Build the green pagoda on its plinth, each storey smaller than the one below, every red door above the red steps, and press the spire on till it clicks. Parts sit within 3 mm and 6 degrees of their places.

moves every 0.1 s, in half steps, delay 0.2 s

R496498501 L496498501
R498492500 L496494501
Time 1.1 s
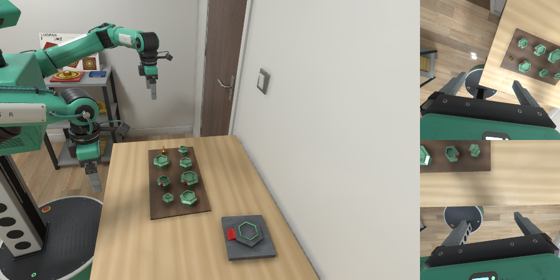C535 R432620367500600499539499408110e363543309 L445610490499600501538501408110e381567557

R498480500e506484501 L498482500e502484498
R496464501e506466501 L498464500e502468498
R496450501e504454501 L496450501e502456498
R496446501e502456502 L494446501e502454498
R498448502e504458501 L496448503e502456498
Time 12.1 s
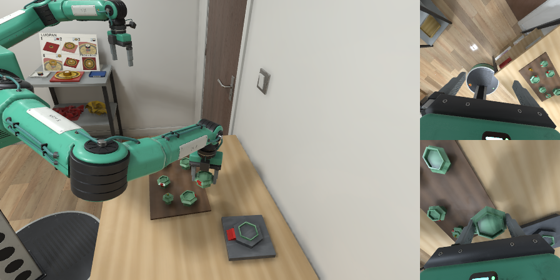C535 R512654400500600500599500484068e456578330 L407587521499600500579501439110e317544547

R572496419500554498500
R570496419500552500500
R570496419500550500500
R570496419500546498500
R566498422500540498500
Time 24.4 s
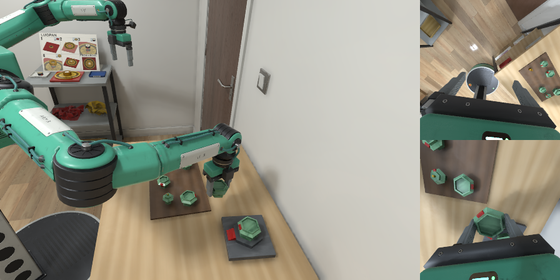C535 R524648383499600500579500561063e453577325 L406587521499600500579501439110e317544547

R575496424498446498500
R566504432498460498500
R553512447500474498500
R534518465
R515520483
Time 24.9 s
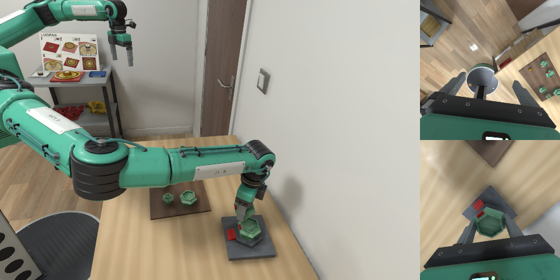C535 R543648363500600500543500590063e457578330 L406587521499600500579501439110e317544547

R503512495
hold
hold
hold
hold
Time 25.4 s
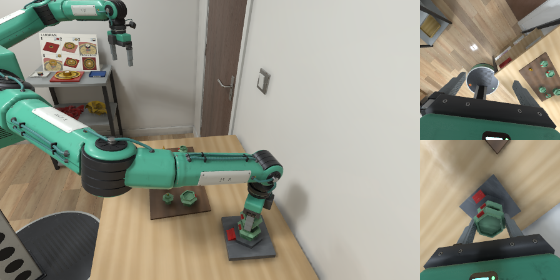C535 R547652360500600500540500592063e459579334 L406587521499600500579501439110e317544547

hold
hold
R496496501
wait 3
R498498500500498500500
R498502500
R500506498
R500506498
R500506500500500500500
R498506500
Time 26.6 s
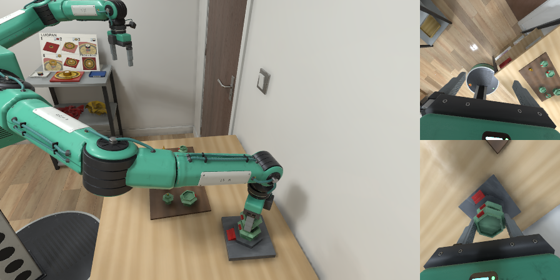C535 R547654360500600500539500592063e459580335 L406587521499600500579501439110e317544547

R498504500
R498504498
R496506499
R496506499
R496504501
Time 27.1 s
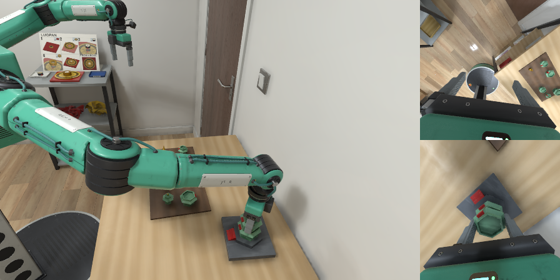C535 R548656360500600500539500592063e460580335 L406587521499600500579501439110e317544547

hold
hold
R496498501500500500515
hold
R498498498
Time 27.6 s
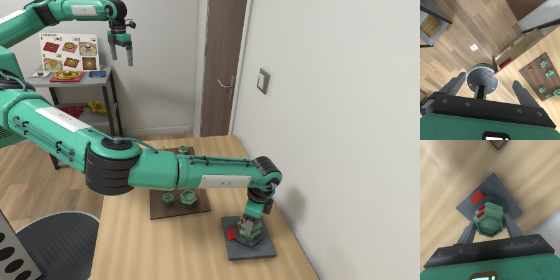C535 R548657360500600500539500592063e460581336 L406587521499600500579501439110e317544547

hold
R498486498
R496468501
R487450507
R471438516
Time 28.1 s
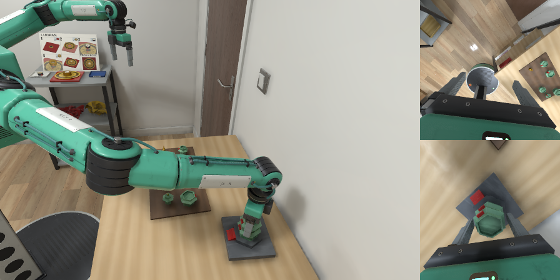C535 R548657360500600500539500592078e460581336 L406587521499600500579501439110e317544547

R447446531500498500495
R422466548
R408488559500494502500
R400500562500492502500
R400510562500490502500
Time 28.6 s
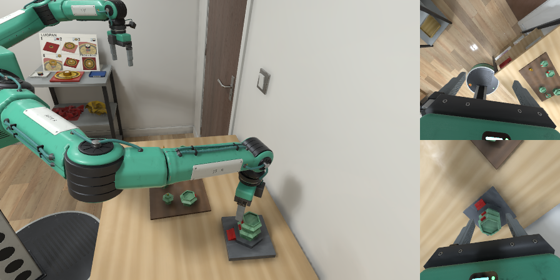C535 R538645366500600500538500592073e454577327 L406587521499600500579501439110e317544547

R400516562500488502500
R400522562502486502500e489498486
R402526560502488502500e492504489
R411530554500488502500
R425536545500488502500
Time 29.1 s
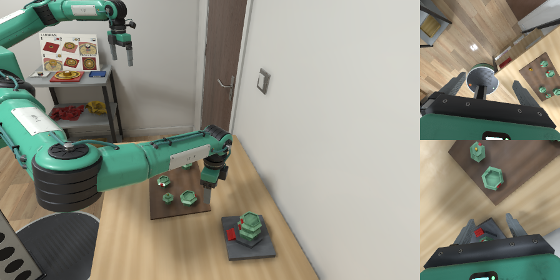C535 R513648382500600499529501596073e448574319 L406587521499600500579501439110e317544547

R447538531500490502500
R469534518
R485524507502498500500
hold
R496500499
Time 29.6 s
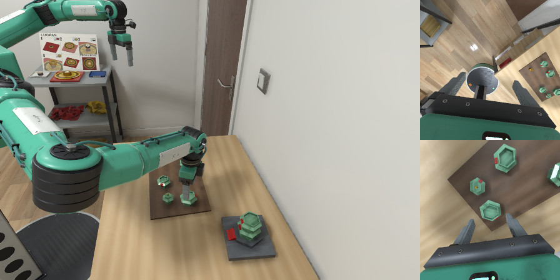C535 R496658393499600499521501598073e448574319 L406587521499600500579501439110e317544547

hold
hold
R500512500
R500530500
R500544500
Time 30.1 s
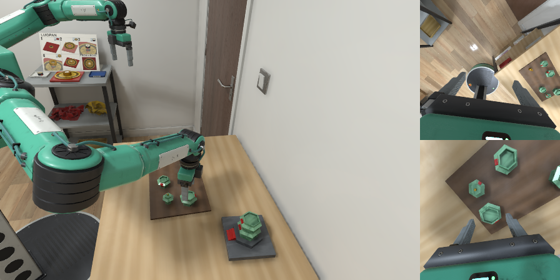C535 R496659393500600500520500598073e448574320 L406587521499600500579501439110e317544547

R498548498498500500500
R498538500
R498526500
R496512499
hold
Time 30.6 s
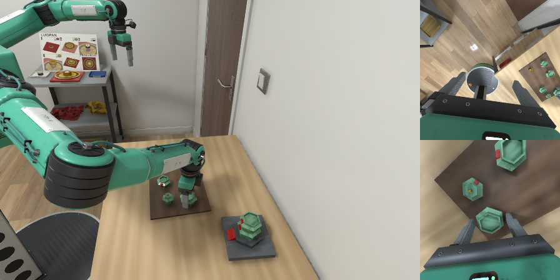C535 R496670393499600499520501598073e451576323 L406587521499600500579501439110e317544547

hold
R498496500500500500460
R498496500500500500460
R498498500500500500460
R498498500500500500490
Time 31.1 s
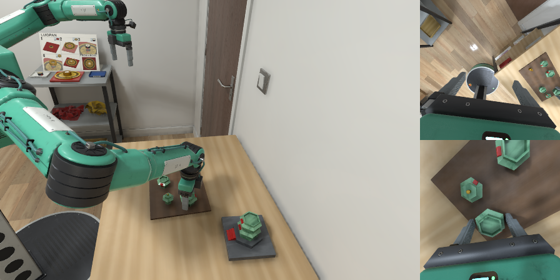C535 R496672393499600499520501598062e451576323 L406587521499600500579501439110e317544547

R498498500502500498490
R498498500502498498490
hold
R498498498500500500500
hold
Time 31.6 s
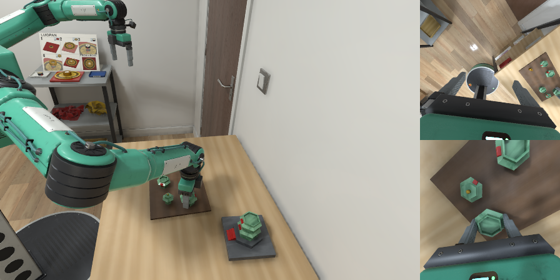C535 R496672393500600500520500598057e451576323 L406587521499600500579501439110e317544547

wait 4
R500498498
hold
hold
R498498500500500500500
hold
R498494500
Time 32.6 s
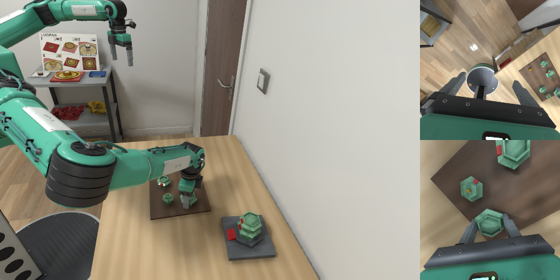C535 R496672393500600500520500598057e451576323 L406587521499600500579501439110e317544547

R498480500
R498460498
R498446498
R501440496500502500500
R507446495500510500500
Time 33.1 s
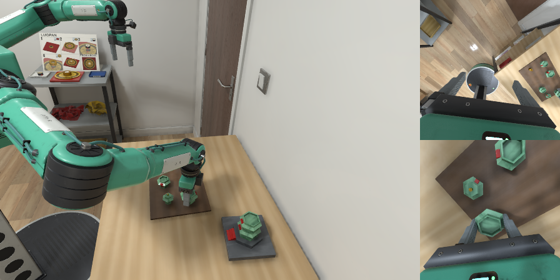C535 R497667393500600500520500598057e450575322 L407587521499600500579501439110e317544547

R515454491500520500500
R520460488500536500500
R523464483500552500500
R525466481498566498500e500506498
R525470483498572498500
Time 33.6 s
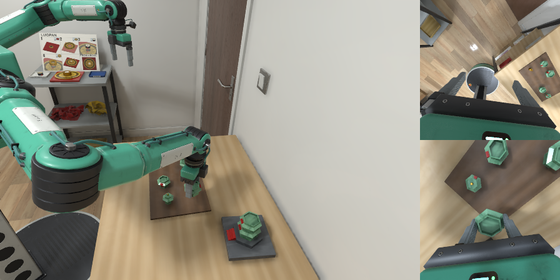C535 R500655391499600500539500592057e448573319 L406587521499600500579501439110e317544547

R529472480500574500500
R530474478500574500500
R532476477500574498500
R533478479500574498500
R530480478500574500500
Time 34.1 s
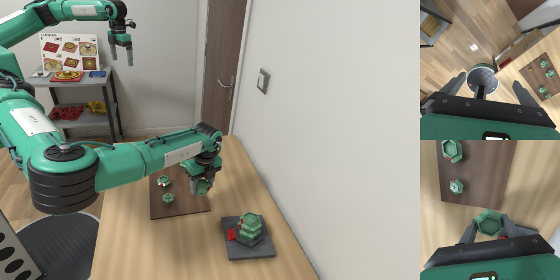C535 R509648385499600500588501548057e447574318 L406587521499600500579501439110e317544547

R530480478498576500500
R532480477498576498500
R532480477500574498500
R534482477500574498500
R534484475500576498500
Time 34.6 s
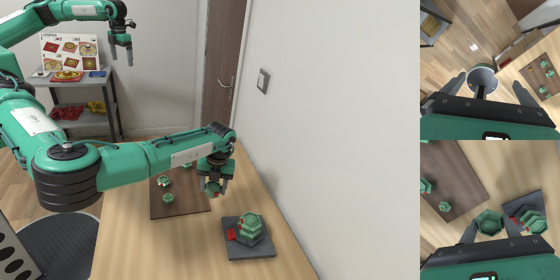C535 R519643379500600500597500475057e448574320 L406587521499600500579501439110e317544547

R534486475500576498500
R534486475500576500500
R534486477500574500500
R534488477500574498500
R534490477500574498500
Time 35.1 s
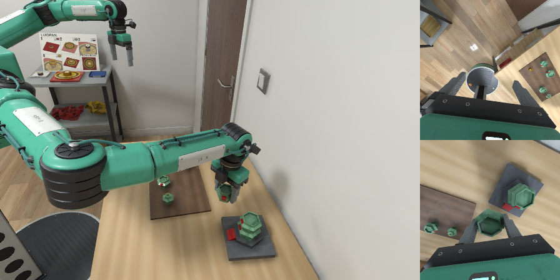C535 R527640373499600500564500423057e450574322 L406587521499600500579501439110e317544547

R534492475500576498500
R534494475500576500500
R534496475500574500500
R534498477498566498500
R534500475498556498500
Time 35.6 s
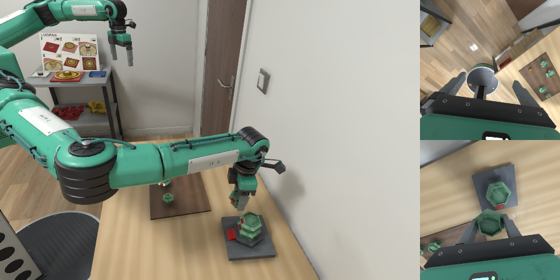C535 R537639367499600500500500400057e453576326 L406587521499600500579501439110e317544547

R532506475500540498500
R530510478500526498500
R523514483500512498500
R514516489
R505510495
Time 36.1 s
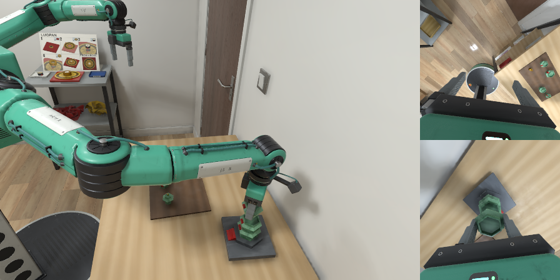C535 R547642361500600500461500408057e458578332 L406587521499600500579501439110e317544547

R498502498500500500500
hold
hold
hold
hold
R496496501
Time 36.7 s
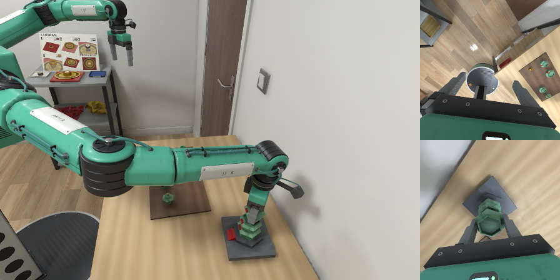C535 R548644360500600500461500408057e459579334 L406587521499600500579501439110e317544547

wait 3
R496498499
R494502499
R494506501500502500500
R494506501
R496506501
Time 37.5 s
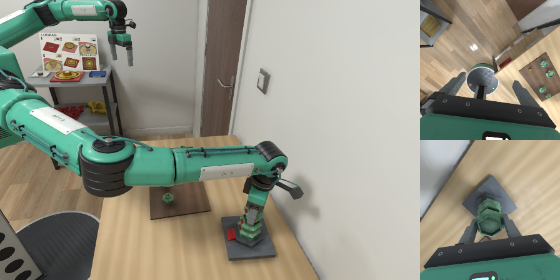C535 R548645360500600500461500408057e459579334 L406587521499600500579501439110e317544547

R496506499502500498500
R496508499
R496506499
R496506501
R498508500
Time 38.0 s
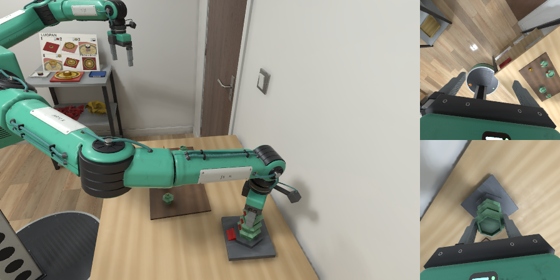C535 R548648360501600500460501408057e458579333 L406587521499600500579501439110e317544547

R498506500
hold
hold
hold
R496500499498500500515
hold
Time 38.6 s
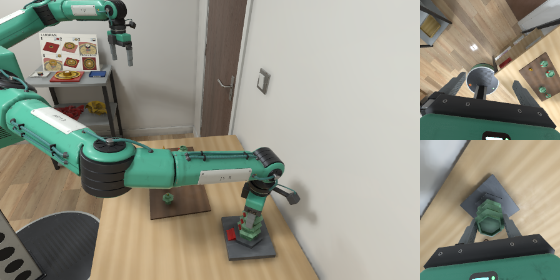C535 R548649360501600501460501408057e459580333 L406587521499600500579501439110e317544547

hold
hold
R498486500
R498470500
R493452507
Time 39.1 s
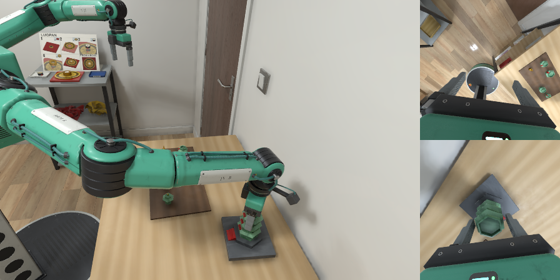C535 R548650360501600500460500408072e459580334 L406587521499600500579501439110e317544547

R483442520
R469446541502500500495
R451464563
R440482579500500502500
R435498586
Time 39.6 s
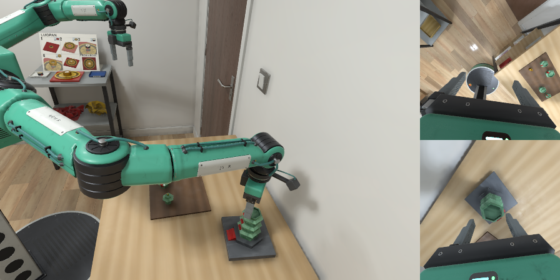C535 R545639364501600500460500408072e457578331 L406587521499600500579501439110e317544547

R434506588500502502500
R436512588
R436514588500502500500
R436516588
R434518588
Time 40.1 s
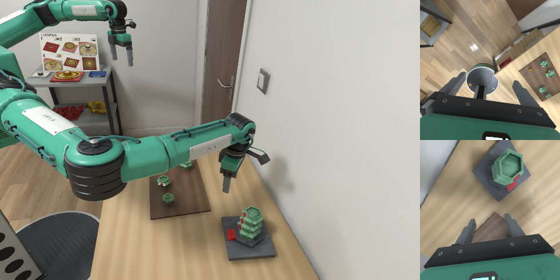C535 R529639386500600500459500409067e456577329 L406587521499600500579501439110e317544547

R435520586502502502500
R435522586
R437522584500502502500
R436522588
R437520586500502500500e525520546
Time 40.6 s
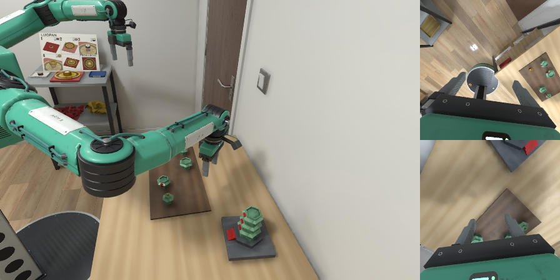C535 R513644409500600500458500409067e459580334 L406587521499600500579501439110e317544547

R437522584500502500500e524518548
R438524581e525520554
R443532574
R455532560500502500500
R465532541
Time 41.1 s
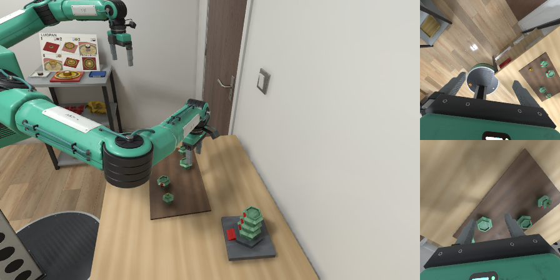C535 R497651432500600499456499410067e465585346 L406587521499600500579501439110e317544547

R478528525
R490518510
R496508501
hold
hold
